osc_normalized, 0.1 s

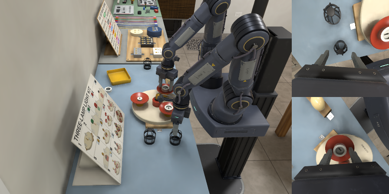R 317 -98 99, 0 0 -100, -79 62 0, 55. L 303 222 103, 0 0 -100, -38 -92 0, 74. Base. Camera 504 967 854, -6 -79 -61, -100 5 2

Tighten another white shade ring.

[0.000, 0.000, 0.000, -0.001, 0.001, 0.309, 0.00, 0.000, 0.000, 0.000, 0.000, 0.000, 0.000, -0.35, 0.000, 0.000, 0.000]
